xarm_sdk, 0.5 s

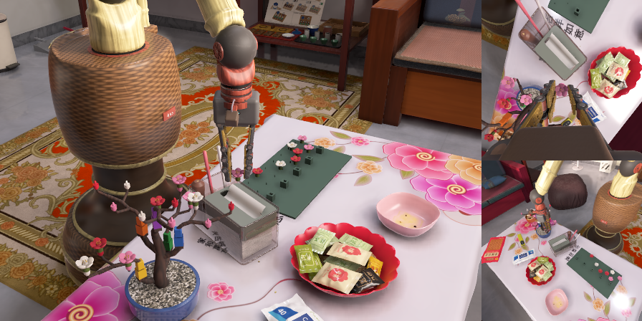R 606 -289 266, -1 2 -100, 90 44 0, 27. Base. Camera 1082 -1112 855, -42 75 -51, 87 49 -1
arm.set_servo_cartesian([605.7, -289.2, 265.5, -180.0, -1.0, 115.8])
arm.set_gripper_position(172)
base.move(0.0, 0.0, 0.0)

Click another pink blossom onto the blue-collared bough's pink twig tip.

arm.set_servo_cartesian([625.4, -401.7, 312.4, -180.3, -0.7, 116.3])
arm.set_gripper_position(149)
base.move(-0.1, 0.1, 0.0)
